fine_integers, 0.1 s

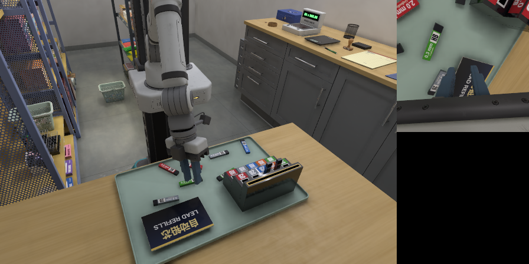R 637 -65 946, 33 7 -94, 80 52 32, 26. Base. Camera 1066 -228 1460, -73 30 -61, 36 93 2
63704,-6465,94570,13911,25004,3211,2616,0,0,0

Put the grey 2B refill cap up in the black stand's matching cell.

63480,-9562,93772,17361,24714,3749,2616,0,0,0
